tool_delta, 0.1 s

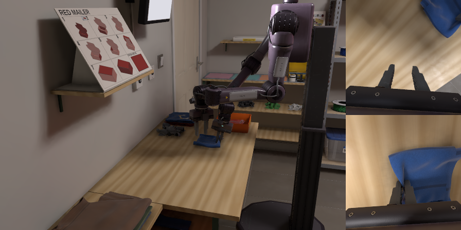R 242 717 1663, -19 98 7, -93 -20 29, 6. L 127 585 1470, 0 100 0, 93 0 38, 38. Base. Camera 1512, -1 32 95, 100 2 0

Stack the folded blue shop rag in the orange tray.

R500503503495501501497 L500500500 B500500500
